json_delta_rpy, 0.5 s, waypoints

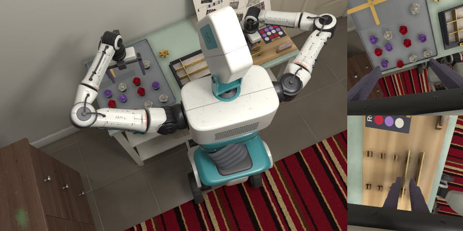R 448 -251 57, 0 -1 -100, -99 -15 0, 22. L 344 356 270, 0 0 -100, 0 -100 0, 128. Base. Camera -426 208 1461, 40 0 -92, -24 -96 -11

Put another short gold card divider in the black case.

{"right": {"position": {"x": 0.6, "y": 1.2, "z": -24.0}, "rotation": {"roll": 0.6, "pitch": 0.3, "yaw": -0.1}}, "left": {"position": {"x": 0.0, "y": -0.1, "z": 0.0}}, "base": {"forward": 0.0, "left": 0.0, "turn_left": -0.1}}
